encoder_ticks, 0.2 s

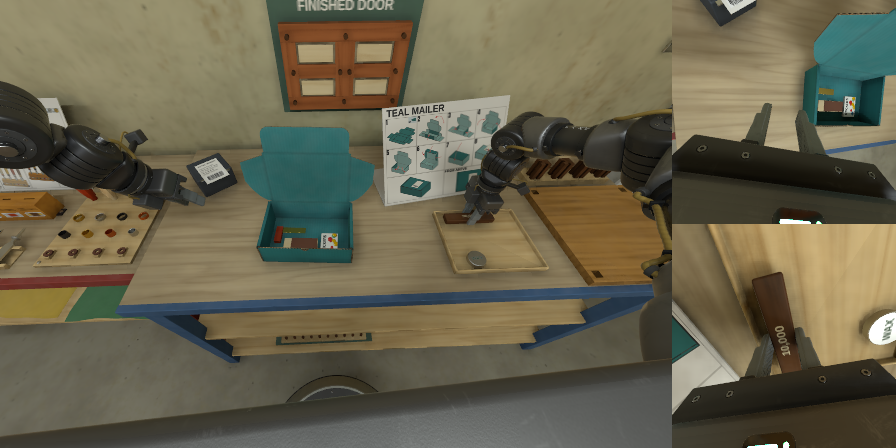R joints 93 43 -124 69 -61 13 32, 581 -465 35, 0 0 -100, -100 5 0, 31. L joints 112 54 -114 117 -53 -4 -42, 553 286 210, 39 -28 -88, -27 -95 18, 35. Torso joints 756. Base. Camera 126 -7 626, 62 -6 -78, -9 -100 0
3110,2534,640,2830,1355,2199,2408,31,3318,2664,757,3375,1440,2002,1575,35,756,0,0,2048

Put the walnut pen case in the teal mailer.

3139,2543,646,2849,1327,2202,2409,20,3318,2663,757,3375,1440,2002,1575,35,756,0,0,2048
